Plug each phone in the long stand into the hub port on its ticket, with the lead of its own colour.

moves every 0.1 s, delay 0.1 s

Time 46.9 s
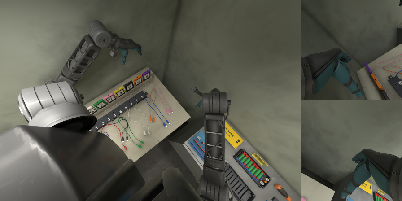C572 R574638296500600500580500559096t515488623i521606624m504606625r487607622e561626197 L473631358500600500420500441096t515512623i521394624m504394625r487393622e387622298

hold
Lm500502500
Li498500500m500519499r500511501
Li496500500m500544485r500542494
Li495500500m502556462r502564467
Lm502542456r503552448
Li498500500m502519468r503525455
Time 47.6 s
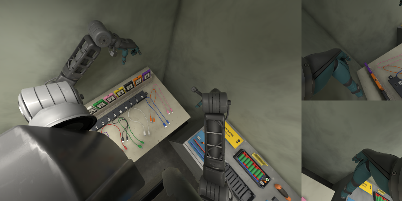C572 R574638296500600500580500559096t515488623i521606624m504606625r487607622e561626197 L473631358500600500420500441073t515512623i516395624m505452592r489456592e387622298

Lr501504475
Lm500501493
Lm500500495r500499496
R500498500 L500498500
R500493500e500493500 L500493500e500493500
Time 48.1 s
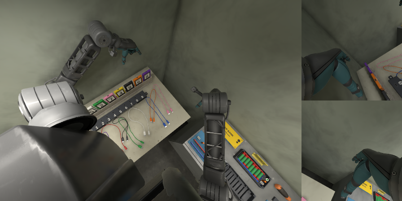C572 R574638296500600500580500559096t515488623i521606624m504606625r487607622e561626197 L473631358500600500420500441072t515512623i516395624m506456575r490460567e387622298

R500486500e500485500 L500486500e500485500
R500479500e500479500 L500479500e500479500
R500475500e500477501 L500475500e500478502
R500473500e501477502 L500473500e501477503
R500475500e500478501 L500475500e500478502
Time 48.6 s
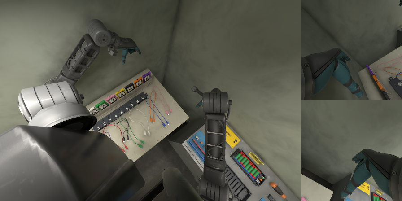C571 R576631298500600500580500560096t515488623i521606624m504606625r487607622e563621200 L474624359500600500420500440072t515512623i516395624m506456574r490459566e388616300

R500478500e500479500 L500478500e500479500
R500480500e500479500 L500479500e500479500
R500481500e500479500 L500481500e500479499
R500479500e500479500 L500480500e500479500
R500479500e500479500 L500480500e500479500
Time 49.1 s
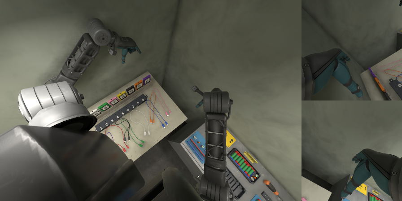C572 R575634296500600500581500559096t515488623i521606624m504606625r487607622e561624198 L473627358500600500419500441072t515512623i516395624m506456574r490459566e387619299

R500480500e500479500 L500479500e500479500
R500480500e500479500 L500479500e500479499
R500480500e500479500 L500480500e500479499
R500480500e499479500 L500481500e500479499
R500484500e499480498 L500484500e499480497
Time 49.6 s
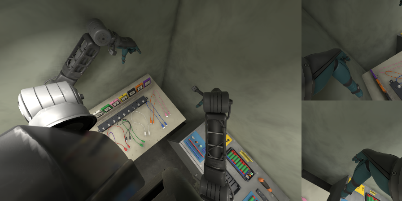C572 R574634296500600500580500560096t515488623i521606624m504606625r487607622e561623198 L472627357500600500420500440072t515512623i516395624m506456574r490459566e386619297

R499490500e499486498 L500490500e499485497
hold
hold
hold
hold
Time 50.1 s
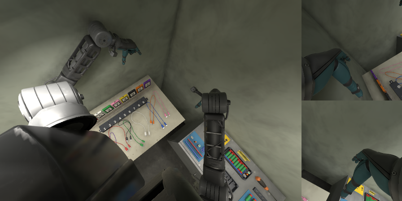C571 R573636292500600500581500559096t515488623i521606624m504606625r487607622e559624193 L471628354500600500419500441072t515512623i516395624m506456574r490459566e385619294

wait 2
R500501499
R499503498501499501500
R497506497501499502500e494507494
R495509495501498504500e490510493
R493512494502498505500e487513490
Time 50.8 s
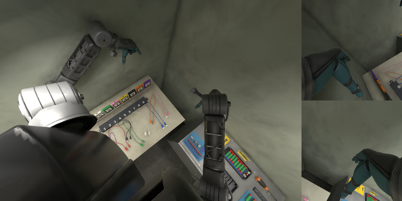C571 R572637291498600501580501560096t515488623i521606624m504606625r487607622e557626191 L471628354500600500419500441072t515512623i516395624m506456574r490459566e385619294

R493514492503498505500e486515487
R492516490503498505500e483517484
R492518487503498505500e480518482
R492520485504498506500e477519479
R492521482504498506500e474519476
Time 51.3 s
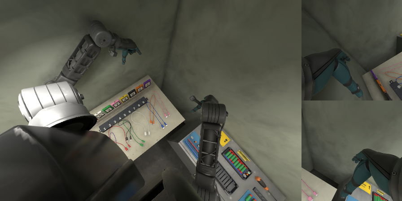C571 R568645286489599506577505563096t515488623i521606624m504606625r487607622e548635182 L471628354500600500419500441072t515512623i516395624m506456574r490459566e385619294

R493522479504498506500e471518473
R493523476505499505500e468517471
R494524472505500505500e465515469
R494524468504501504500e463513467
R495524465503502503500e461509466
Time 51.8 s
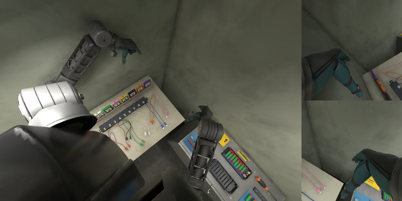C571 R564657274479597514575507565096t515488623i521606624m504606625r487607622e531643167 L471628354500600500419500441072t515512623i516395624m506456574r490459566e385619294

R496524462503502502500e460506465
R497523459502502501500e459503464
R497523455501503500500e459499464
R497521453500503499500e459495463
R497519451499503498500e460491464
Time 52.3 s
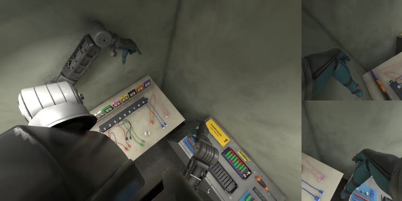C571 R562669253477596519578507562096t515488623i521606624m504606625r487607622e510644148 L471628354500600500419500441072t515512623i516395624m506456574r490459566e385619294

R496516450498503497500e461488465
R496514449497503496500e462485466
R496512449496502495500e465482468
R496509450495502495500e467479470
R495506453495501495500e470478473
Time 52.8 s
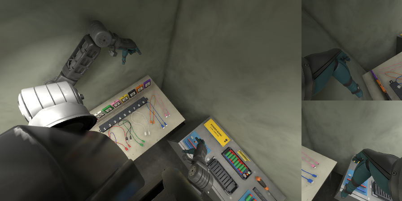C571 R560677227484598515581504559096t515488623i521606624m504606625r487607622e491635131 L471628354500600500419500441072t515512623i516395624m506456574r490459566e385619294

R495504455495500495500e473477475
R496502459494500495500e476478477
R496500462494500495500e479478480
R496498467495499495500e481479483
R496498471495499496500e484480485
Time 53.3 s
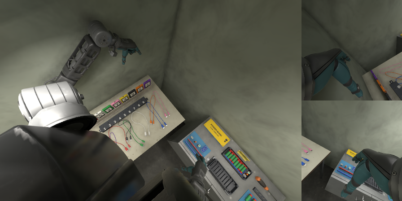C571 R558678205493600506581502558096t515488623i521606624m504606625r487607622e479624120 L471628354500600500419500441072t515512623i516395624m506456574r490459566e385619294

R497497476496499497500e487483488
R498497480496499497500
R498498485497499498500
R498499490
R499499495499500499500
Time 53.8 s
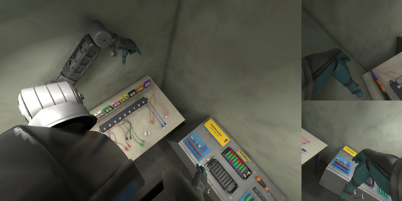C571 R557677193498600500580502559096t515488623i521606624m504606625r487607622e475617114 L471628354500600500419500441072t515512623i516395624m506456574r490459566e385619294

hold
hold
hold
hold
L500503499500500501500
L500510498500499502500
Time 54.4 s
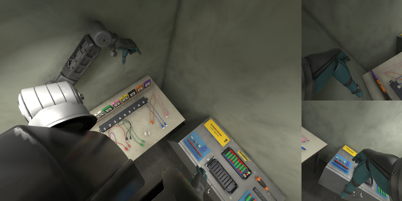C571 R557677193499600499581501559096t515488623i521606624m504606625r487607622e474616114 L471628354500600500419500441072t515512623i516395624m506456574r490459566e385619294

L500521496500499504500
L499531493500499507500e499503491
L498540490501499509500e498504488
L498547485502499510500e497504485
L497553479503499512500e495504482
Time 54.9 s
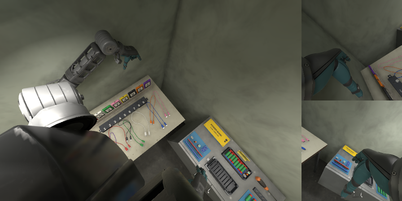C571 R557677193499600499581501559096t515488623i521606624m504606625r487607622e474616115 L471643350489599500421492439072t515512623i516395624m506456574r490459566e384620289

L496555473503501513500e495503480
L495556466504503512500
L495555460505505512500
R500500499 L495552454505506511500
L496546450505507510500
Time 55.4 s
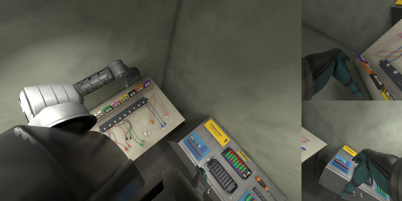C571 R557677193499600499581502559096t515488623i521606624m504606625r487607622e474616114 L468671334469595508421479442072t515512623i516394624m506456574r490459566e381621277

L496539446505509508500
L498532445505510507500
L500525446505511505500
L502518448504510503500e494495480
L502512451503509501500
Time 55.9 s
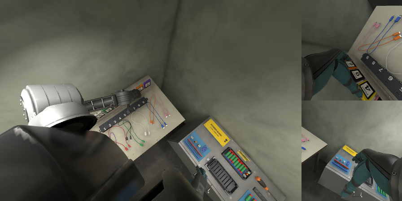C571 R557677192499600499581501559096t515488623i521606624m504606625r487607622e474616114 L467687307460589523416474453072t515512623i516395624m506456574r490459566e378620264

L503508458503508500500
L503505465502507500500
L502502474501506500500
L502500484
L501500492
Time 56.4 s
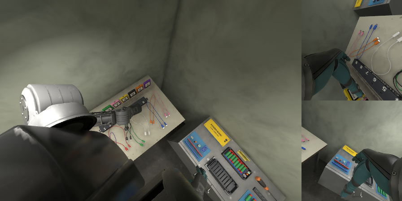C571 R557677192499600499581501559096t515488623i521606624m504606625r487607622e474616114 L468690289463588531410476463072t515512623i516395624m506456574r490459566e377617257

L500500498500500500500
hold
L500500501
hold
B501500503
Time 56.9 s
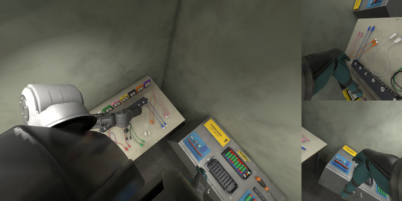C571 R557677192499600499581501559096t515488623i521606624m504606625r487607622e474616114 L468690287463588531410476463072t515512623i516395624m506456574r490459566e377617257

B503500510
B507500520
B511500530
B515499540
B518499549
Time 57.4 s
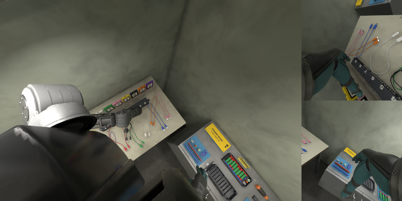C572 R559678203499600499579501562096t515488623i521606624m504606625r487607622e479618122 L468691295462588530412476460072t515512623i516395624m506456574r490459566e377619262

B521499558
B524497565
B527495571
B529494576
B530492581
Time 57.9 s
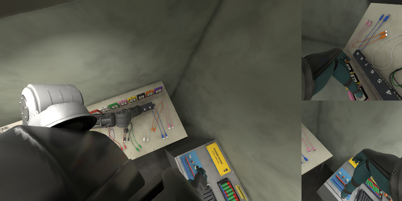C572 R561678203499600499577502564096t515488623i521606624m504606625r487607622e483618121 L467692293462588529412476458072t515512623i516395624m506456574r490459566e377619258

B531489584
B531487585
B530486585
B529484584
B527483582
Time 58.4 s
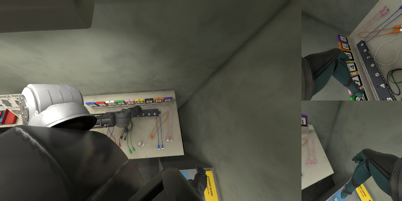C571 R566678206499600499575502566096t515488623i521606624m504606625r487607622e490617121 L470691293461588528414476456072t515512623i516395624m506456574r490459566e381618255

B525482578
B522482574
B519483568
B516484561
B512486552
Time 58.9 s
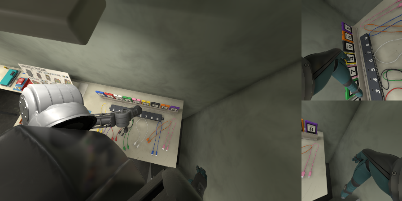C571 R567677203499600499578502562096t515488623i521606624m504606625r487607622e487616122 L475690295462588530412476460072t515512623i516395624m506456574r490459566e384617261

B510488544
B507490535
B505493525
B503496514
hold
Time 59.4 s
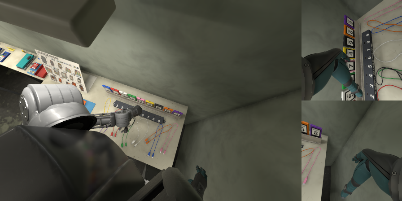C572 R557679198499600499580501560096t515488623i521606624m504606625r487607622e475618119 L468692293463588531410476463072t515512623i516395624m506456574r490459566e377619261

hold
hold
hold
hold
hold
hold
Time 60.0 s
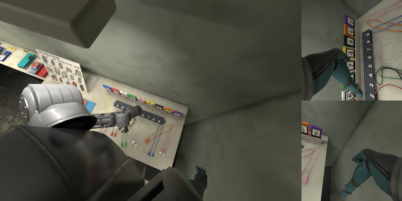C572 R557679197499600499581501559096t515488623i521606624m504606625r487607622e474618119 L469692292463588531410476463072t515512623i516395624m506456574r490459566e377619262

L501501498501502501500e501501504
L503503494502504502500e502503510
L505504491504507503500e503505516
L505505490506509504500e504506522
L503506489508511505500e505506527
L501506489510513506500e507506531
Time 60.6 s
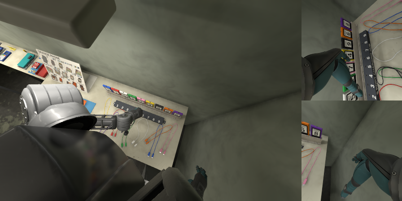C572 R557679197499600499581501559096t515488623i521606624m504606625r487607622e474618119 L470693289463583541408474471072t515512623i516395624m506456574r490459566e379622271

L498506490512515506500e508504535
L494506493514516506500e509502538
L489505497516516506500e509500539
L485503501518516506500e509497540
L481501506519517505500e510494539
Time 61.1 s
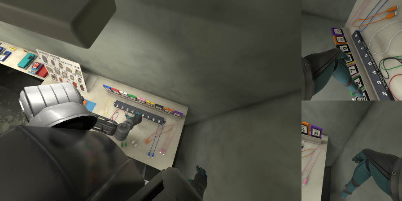C572 R557679197499600499581501559096t515488623i521606624m504606625r487607622e474618119 L467696286470566569406468490072t515512623i516394624m506456574r490459566e383622290

L478500510520516504500e509491538
L476498513519515503500e508489535
L476496515518514502500e507488532
L477495516516513502500e506487528
L478494515514511501500e505487524
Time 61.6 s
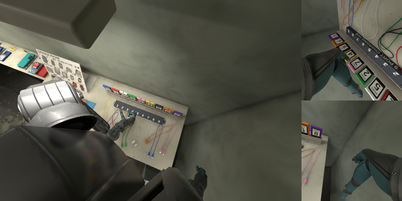C572 R557679197499600499581501559096t515488623i521606624m504606625r487607622e474618119 L456694293490537592407464504072t515512623i516395624m506456574r490459566e387617308

L481494513511509500500e504488519
L485495510509507500500e503491514
L490496507506505501500e502494509
L495497503503503500500
L498499501
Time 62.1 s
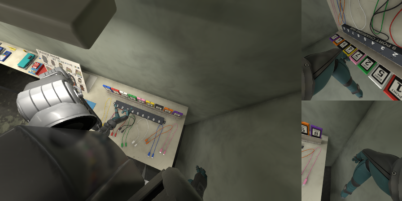C572 R557679197499600499581501559096t515488623i521606624m504606625r487607622e474618119 L449691298503521598408462511072t515512623i516394624m506456574r490459566e388612314

hold
hold
hold
L500499500498499500500t500491501i500509501
L500498500496498499500t500488501i500511501
L500496499492497498500t500487501i500513501
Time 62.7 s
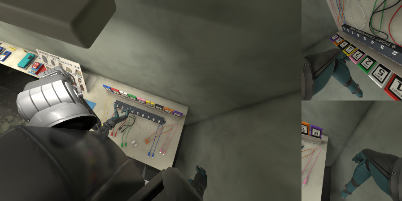C572 R557679197499600499581501559096t515488623i521606624m504606625r487607622e474618119 L449690299503523597408463511064t515508624i516400625m506456574r490459566e388611315

L499495498488496497500t500490497i499513491
L496496496485496497500t500489491i500514486
L494498493483495496500t501487483i501512483
L492501490482494496500t500490485i501510490
L491504489482494496500t500489490i501510496
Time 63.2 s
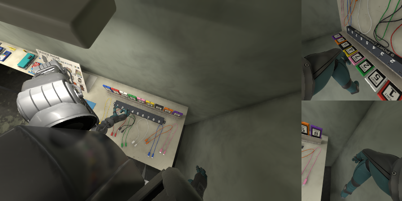C572 R557679197499600499581501559096t515488623i521606624m504606625r487607622e474618119 L447689296497545589405471512033t516487613i516422610m506456574r490459566e386604319

L488508487482495496500t501489496i501507499
L487511485482495496500t502490499i501505500
L485513484481494496500t501498500i501503500
L485515483481494495500t500501500i500502500
L484517483482494495500t500501500
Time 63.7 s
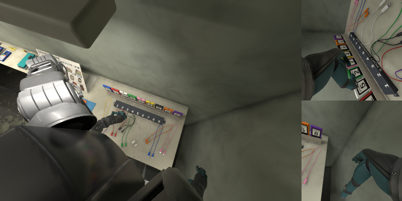C572 R557679197499600499581501559096t515488623i521606624m504606625r487607622e474618119 L440695288493572569402482510017t517476607i517431608m506456574r490459566e385599321

L483519482482495496500
L483521481482495496500t500496499i501506498m500500499r500500499
L482522481482494496500t500497500i500501500m501500500r500501500
L483523481481494496500t500495499i501505499m500500499r500500499
L483524482481494496500t500500501i500497501m500500501r500500501
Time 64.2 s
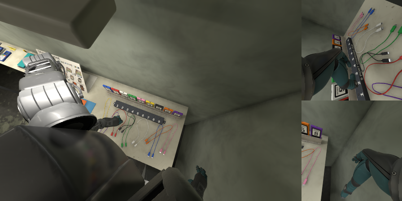C572 R557679197499600499581501559096t515488623i521606624m504606625r487607622e474618119 L431707277494590542400491504013t517474606i518435607m506457574r490460566e384598321

L483525483482494496500
L483525482482494496500i499497501
L484525484481495496500t500501500
L486525486481495496500r500500499
L487525488482494496500
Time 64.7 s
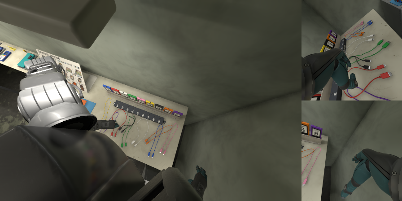C572 R557679197499600499581501559096t515488623i521606624m504606625r487607622e474618119 L423720267498599510400498496014t517474607i517432608m506457574r490460567e384602318

L489524489482494496500e506515495
L490523492482494496500
L493521495484494496500
L494519495489496498500
L497517496
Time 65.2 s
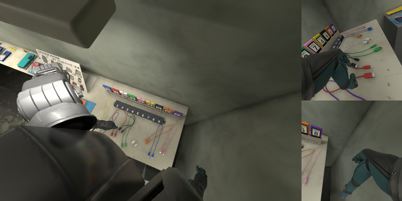C572 R557679197499600499581501559096t515488623i521606624m504606625r487607622e474618119 L418731261505598481401502486014t517474607i517432608m506457574r490460566e387610315

L499511498
L499505499
hold
hold
L500500500
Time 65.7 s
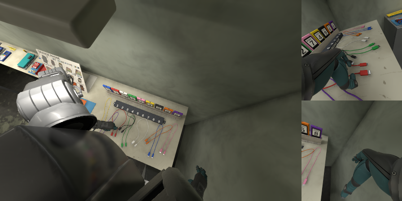C572 R557679197499600499581501559096t515488623i521606624m504606625r487607622e474618119 L417735260505598479401502486014t517474607i517432608m506457574r490460566e388612313

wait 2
L498502494500501500500
L497505487500502500500
L496513483500503500500
L497519483500503500500
L498518489
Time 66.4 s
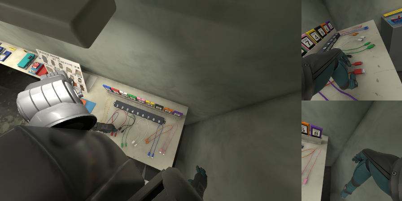C572 R557679197499600499581501559096t515488623i521606624m504606625r487607622e474618119 L416740254505598478401503489014t517474607i517432608m506457574r490460566e388617309

L498512495500501500500
L496506499
L494504498500502500500
L495504498500508500500i500501500
L497504497500513501500t500497502i501505500
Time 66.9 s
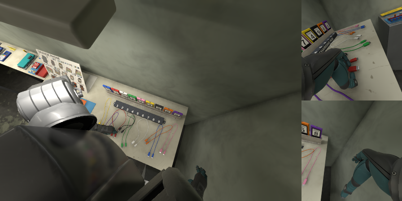C572 R557679197499600499581501559096t515488623i521606624m504606625r487607622e474618119 L415743252505598478400503494012t518471605i517432607m506457574r490460566e389619307

L498504498500511501500
hold
Li500504501
Lt500500502i500504501
Lt500499502i500504501
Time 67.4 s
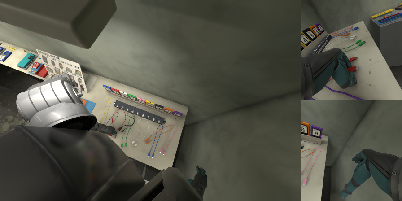C572 R557679197499600499581501559096t515488623i521606624m504606625r487607622e474618119 L414743252502598478400503504005t518468605i518437607m506457574r490460566e390619309

Lt500498501i500500501
Lt500501500i500501499m500500499
Lt500498499i500504498m500500497r500500498
Lt500498499i501505498r500500497
Lm500500497
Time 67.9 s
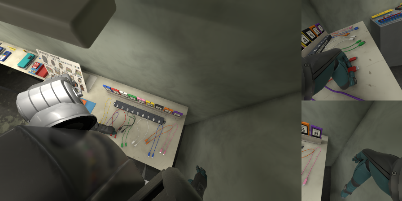C572 R557679197499600499581501559096t515488623i521606624m504606625r487607622e474618119 L414743252502598478400503504004t518467604i518438606m506457572r490460564e390619309

Lt500497500i501505499m500500497r500500497
Lm500500497r500500497
hold
Lm500500497r500500497
hold
hold
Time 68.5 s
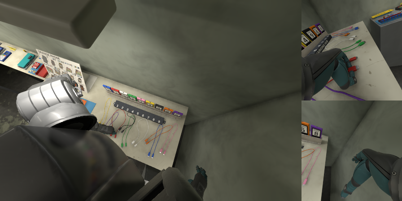C572 R557679197499600499581501559096t515488623i521606624m504606625r487607622e474618119 L414743252502598478400503504004t518466604i518439607m506456567r490460559e390619309

Lm500500497r500499498
hold
hold
L502498500t500493498i501509497m500499499r499499499
L502492501501500499500t501488495i502514494
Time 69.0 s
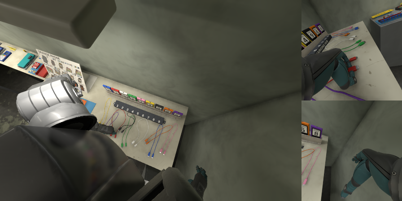C572 R557679197499600499581501559096t515488623i521606624m504606625r487607622e474618119 L414743252502598478400503504004t518466605i518439607m506456564r490458557e390619309

L501486503505501499500t501489495i502512494r500499499
L499482505510502498500t500492497i502509496m500499499r500499499
L500480506515502496500t500494498i501507497
L501479509517502495500
L502480513518502496500i501507496
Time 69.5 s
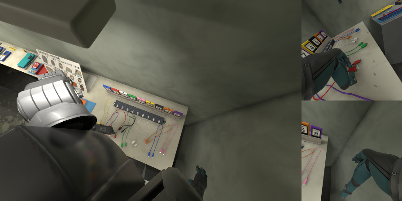C572 R557679197499600499581501559096t515488623i521606624m504606625r487607622e474618119 L414734255506600497400507507004t518467606i518440608m506455563r490457556e385612311

L503481517519503496500
L503483518519503496500
L503484521519503495500
L504486523518502495500
L504487525518502495500
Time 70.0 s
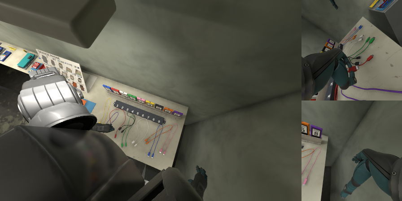C572 R557679197499600499581501559096t515488623i521606624m504606625r487607622e474618119 L417725267515595529402511514004t518467606i518440608m506455563r490457556e382608311

L504489527518502496500
L504490528519503496500
L505491530519503495500
L505493530519503495500
L505495531518502496500
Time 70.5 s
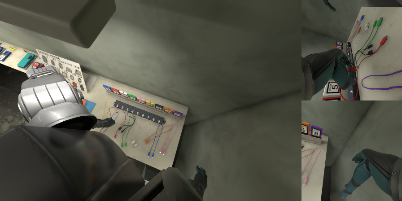C572 R557679197499600499581501559096t515488623i521606624m504606625r487607622e474618119 L419719283524579557403513523004t518467606i518440608m506455563r490457556e381607311

L506497531518502496500
L507498532519502495500
L506500532519502495500
L506502532519502496500
L506504532518502496500
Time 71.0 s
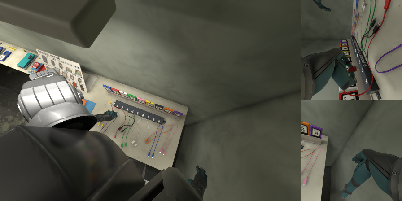C572 R557679197499600499581501559096t515488623i521606624m504606625r487607622e474618119 L423718300532554578405512530004t518467606i518440608m506455563r490457556e383611309

L506506530518502496500
L506508530518502496500
L507511531515502497500
L508513533510501498500
L507512528505501499500
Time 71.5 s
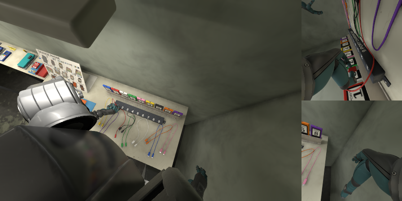C572 R557679197499600499581501559096t515488623i521606624m504606625r487607622e474618119 L426722317538529588407508537004t518467606i518440608m506455563r490457556e388620304

L505510519
L502507509
L501504504
L500501501
hold
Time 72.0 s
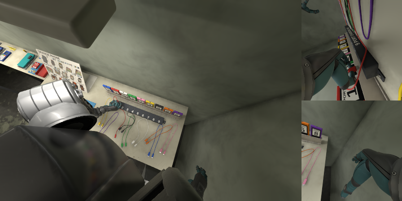C572 R557679197499600499581501559096t515488623i521606624m504606625r487607622e474618119 L428725322538527588408508538004t518467606i518440608m506455563r490457556e391623303

hold
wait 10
L500502499501503501500
L500505498502506502500
L500506499
L500505500
